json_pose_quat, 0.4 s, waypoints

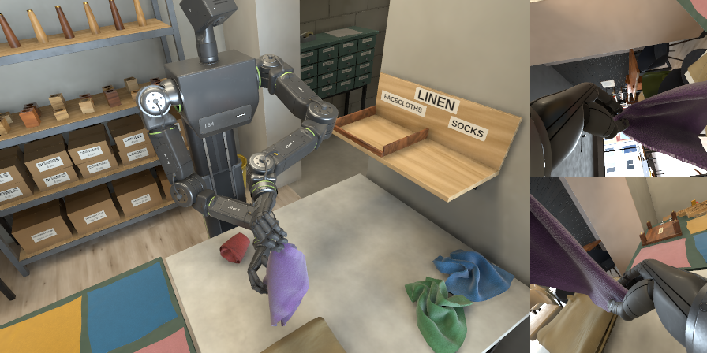R 599 -120 154, 92 6 -38, 6 -100 0, 11, tips 13 28 103, 18 49 105, 3 54 105, -10 48 102, -23 50 92. L 659 -113 375, 83 22 -51, -38 89 -24, 2, tips 15 -34 103, 18 -49 105, 4 -49 105, -11 -44 102, -23 -45 91. Base. Camera 1081 -342 907, -73 36 -58, 49 87 -8
{"right": {"position": [0.599, -0.120, 0.154], "rotation": [0.017, -0.829, -0.025, -0.558], "gripper": 0.011, "thumb": [0.013, 0.028, 0.103], "index": [0.018, 0.049, 0.105], "middle": [0.003, 0.054, 0.105], "ring": [-0.010, 0.048, 0.102], "little": [-0.023, 0.050, 0.092]}, "left": {"position": [0.659, -0.113, 0.375], "rotation": [0.495, -0.229, 0.838, -0.006], "gripper": 0.002, "thumb": [0.015, -0.034, 0.103], "index": [0.018, -0.049, 0.105], "middle": [0.004, -0.049, 0.105], "ring": [-0.011, -0.044, 0.102], "little": [-0.023, -0.045, 0.091]}, "base": [0.000, 0.000, 0.000]}

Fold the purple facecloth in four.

{"right": {"gripper": 0.014, "thumb": [0.013, 0.025, 0.104], "index": [0.018, 0.050, 0.105], "ring": [-0.010, 0.047, 0.102], "little": [-0.023, 0.048, 0.092]}, "left": {"gripper": 0.000, "thumb": [0.014, -0.043, 0.100], "index": [0.017, -0.042, 0.103], "middle": [0.004, -0.046, 0.104], "ring": [-0.011, -0.045, 0.102]}}
